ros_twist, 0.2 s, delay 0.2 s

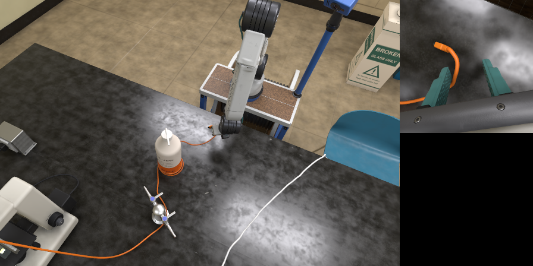R 526 -54 795, -35 -26 -90, -61 80 0, 50. Camera 1267 132 1910, -51 -20 -83, -43 90 4

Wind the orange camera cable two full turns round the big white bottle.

twist: {linear: {x: 0.072, y: 0.048, z: 0.169}, angular: {x: 0.09, y: -0.50, z: 0.14}}
gripper: {position: 0.050}
